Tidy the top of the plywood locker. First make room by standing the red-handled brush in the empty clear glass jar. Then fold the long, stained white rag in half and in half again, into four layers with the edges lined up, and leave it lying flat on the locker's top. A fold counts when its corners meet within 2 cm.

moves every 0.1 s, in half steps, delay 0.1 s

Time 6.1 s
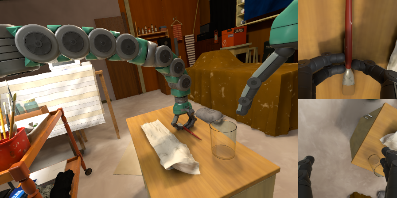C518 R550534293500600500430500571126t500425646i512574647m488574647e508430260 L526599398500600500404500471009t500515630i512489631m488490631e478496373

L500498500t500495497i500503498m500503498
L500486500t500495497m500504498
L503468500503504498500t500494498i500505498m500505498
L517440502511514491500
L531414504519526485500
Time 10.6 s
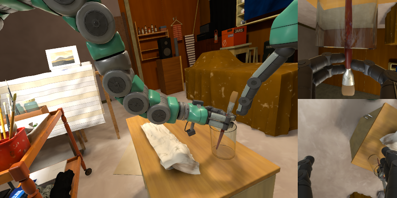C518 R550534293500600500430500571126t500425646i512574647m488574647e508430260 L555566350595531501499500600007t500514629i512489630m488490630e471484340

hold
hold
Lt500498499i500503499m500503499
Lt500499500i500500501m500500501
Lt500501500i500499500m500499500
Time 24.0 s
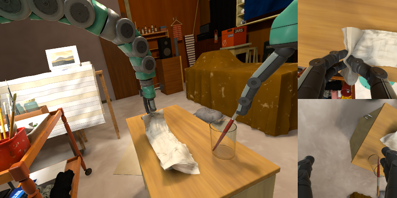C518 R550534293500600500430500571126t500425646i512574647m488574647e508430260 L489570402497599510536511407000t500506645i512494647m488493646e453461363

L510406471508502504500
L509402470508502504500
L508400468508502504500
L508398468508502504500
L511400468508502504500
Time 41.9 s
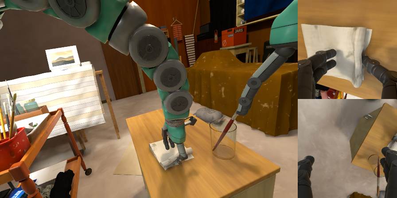C518 R550534293500600500430500571126t500425646i512574647m488574647e508430260 L506592351491597524532525409055t500538646i512466647m488466647e474475321

L504492489
L508486481
L508476475t500502500i500497499m500497499
L506454482t500508500i500492499m500492499
L502430496t500513500i500487500m500487500
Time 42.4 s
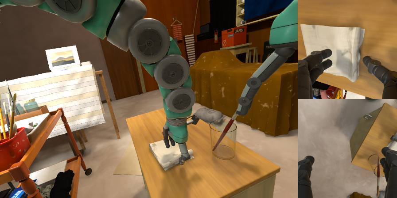C518 R550534293500600500430500571126t500425646i512574647m488574647e508430260 L508588347492597524532525409062t500540645i512461647m488461647e474471316

L501414507497500500500t500517500i500483500m500483500
L504404517493500498500t500518500i500482500m500482500
L510402525488500497500t500517500i500482500m500482500e475432530
L516404526483498495500t500518500i500484500m500484500e472440548
L514408527481498495500t500512500i500489500m500489500e474444554
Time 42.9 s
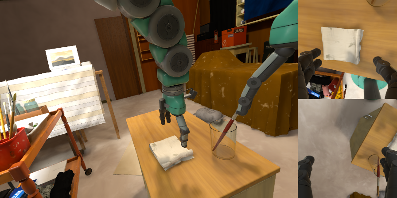C518 R549534293500600500430500571126t500425646i512574647m488574647e508430260 L509563351494598518533518407113t500565646i512435647m488435647e468453319

L516418526481498495500i500493500m500494500
L512436518486498496500
L508460514490500497500i500499500m500499500
L502482506
hold
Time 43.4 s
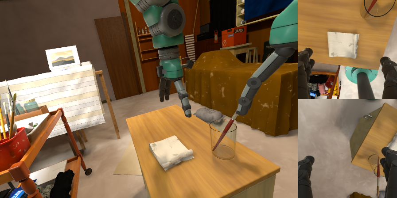C518 R550534293500600500430500571126t500425646i512574647m488574647e508430260 L512546355498600505534505406126t500575646i512426647m488426647e464443329

hold
hold
L502512493499498498500
L502530483496498498500
L499554470492500496500
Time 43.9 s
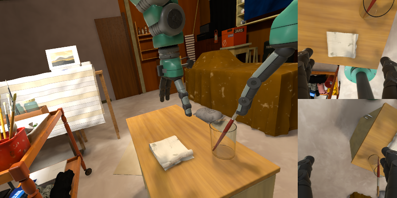C518 R550534293500600500430500571126t500425646i512574647m488574647e508430260 L513549354499600503535504406126t500575646i512426647m488426647e465445329

L499576457489500496500
L500588452488500494500
L500592446486500496500
L500594446486500496500
L501590450488500494500
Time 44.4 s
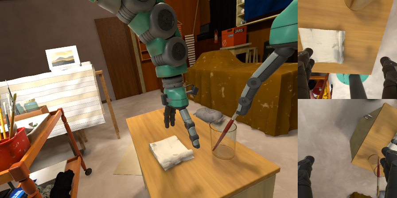C518 R550534293500600500430500571126t500425646i512574647m488574647e508430260 L513572340502600492535491407126t500575646i512426647m488426647e469459327

L502574460491500495500
L505556471495500497500
L505540478
L508530481
L508520481
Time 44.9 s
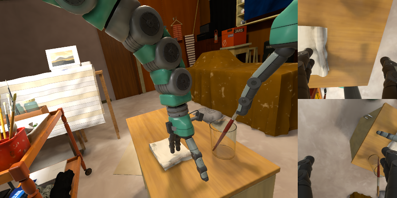C518 R550534293500600500430500571126t500425646i512574647m488574647e508430260 L514587332504599487534486407126t500575646i512426647m488426647e472469326

L506514482
L506510482
L506506482
L506488488
L502470496
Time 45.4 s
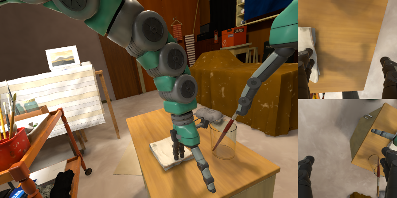C518 R550534293500600500430500571126t500425646i512574647m488574647e508430260 L516588328505599487534486407126t500575646i512426647m488426647e473471324

L499456506
L498450514503500500500e495458494
L498438532507500502500e493450501
L496428549509500505500
L492426557509502505500
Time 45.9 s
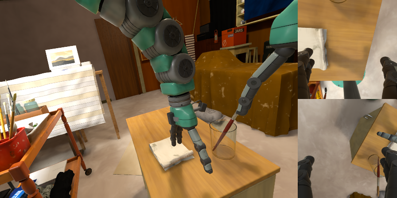C518 R550534293500600500430500571126t500425646i512574647m488574647e508430260 L515573334504600491535491407126t500575646i512426647m488426647e471459323

L493426559511500504500
L492426557512500506500
L492428557512500506500
L494432553509500505500
L495438548508500504500
